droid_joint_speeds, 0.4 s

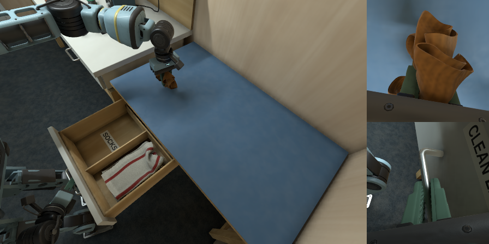R joints 32 48 -83 131 -1 -28 -34, 165 -11 720, 18 81 -55, 74 26 62, 10. L joints 114 28 -93 62 92 -83 -47, 645 223 895, 2 -6 -100, -99 -16 -1, 18. Torso joints 409. Base. Camera 487 -290 1426, 24 47 -85, 93 -37 6

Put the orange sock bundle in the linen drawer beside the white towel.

[0.00, 0.00, 0.00, 0.01, 0.00, 0.00, 0.00, 1.00, 0.15, 0.46, -0.06, 1.23, 0.01, -0.01, 0.77, 0.92, -0.002, 0.000, 0.000, 0.000]
